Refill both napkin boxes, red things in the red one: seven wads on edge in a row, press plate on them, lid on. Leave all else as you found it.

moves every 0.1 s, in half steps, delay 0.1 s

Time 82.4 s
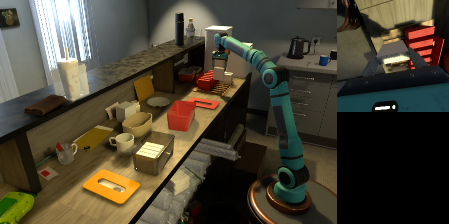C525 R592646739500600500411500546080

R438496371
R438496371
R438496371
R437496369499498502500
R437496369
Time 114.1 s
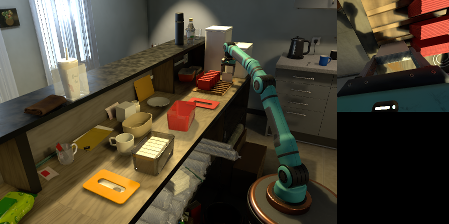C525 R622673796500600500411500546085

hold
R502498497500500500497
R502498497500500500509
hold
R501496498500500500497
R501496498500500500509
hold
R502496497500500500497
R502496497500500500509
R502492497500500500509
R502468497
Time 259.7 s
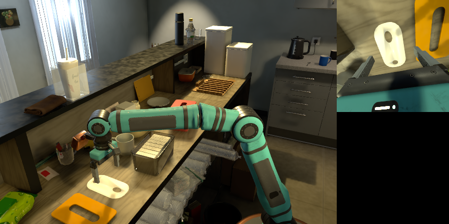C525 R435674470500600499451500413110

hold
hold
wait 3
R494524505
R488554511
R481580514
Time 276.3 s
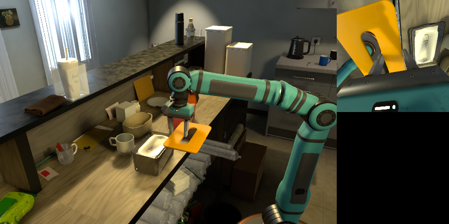C525 R508637485500600500408500540051

hold
hold
hold
hold
R501498498
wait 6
R487508515
R467518533
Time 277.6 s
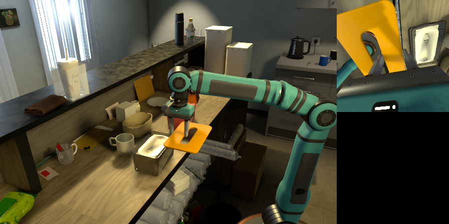C525 R508637484500600500408500540051

R443532555
R428540570
R420546578
R417546582
R416546583
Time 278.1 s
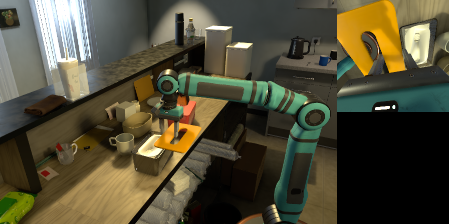C525 R497644495500600499408500540051

R417546582
R417546582
R420546578
R432544567
R448542551
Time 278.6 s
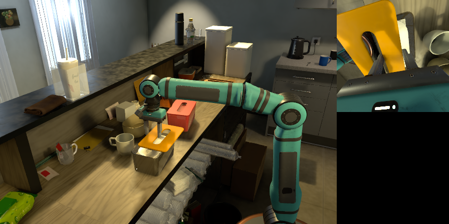C525 R479654512500600500408500540051

R467542533
R482540519
R493530507
R499514502
hold
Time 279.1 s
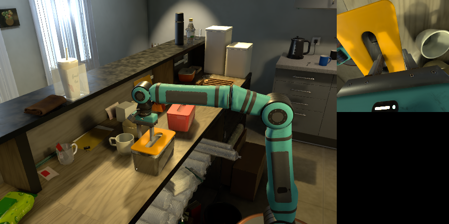C525 R471664520500600500408500540051

hold
hold
R503502499
R503508499
R503512499
R503512499
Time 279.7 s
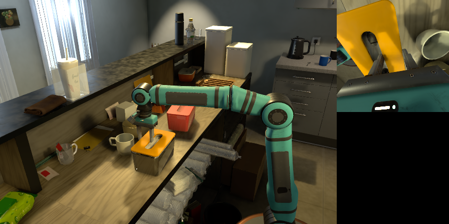C525 R471666520500600500408500540051

R503510499
R503508499
hold
hold
hold
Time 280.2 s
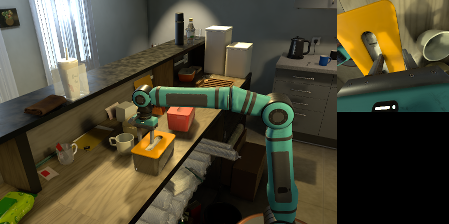C525 R471668520499600500408499540051

R502502501498500499513
hold
hold
hold
R503484499
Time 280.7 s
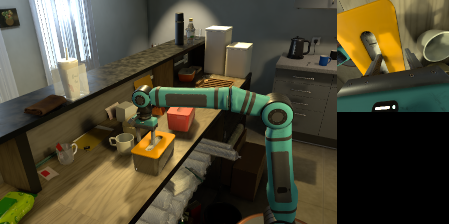C525 R471668520500600500408500540064

R503460499
R508436491
R521424480
R538426463
R558436443
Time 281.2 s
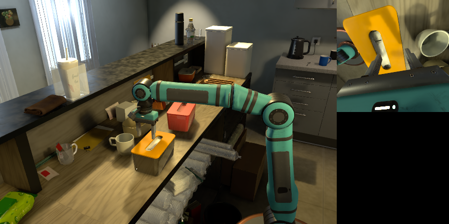C525 R472658518500600500408500540064

R573444429500500500540
R581448420500500500540
R584448417500500500531
R584448417
R581450417
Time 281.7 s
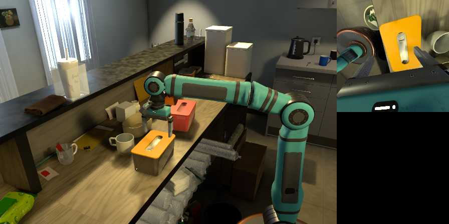C525 R487647503500600500408500540109

R580452419
R569458431
R556468446
R535478466
R519488484
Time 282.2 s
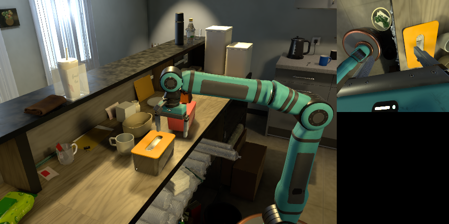C525 R502638488500600500408499540109

hold
hold
R503498499
hold
hold
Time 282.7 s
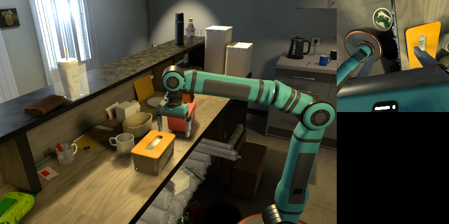C525 R503637487500600500408500540109

hold
hold
hold
hold
hold
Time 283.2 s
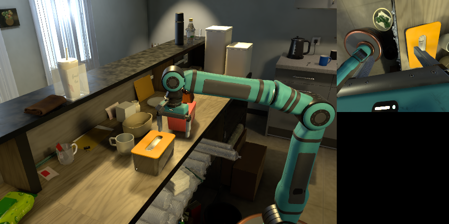C525 R503637487500600500408500540109

done
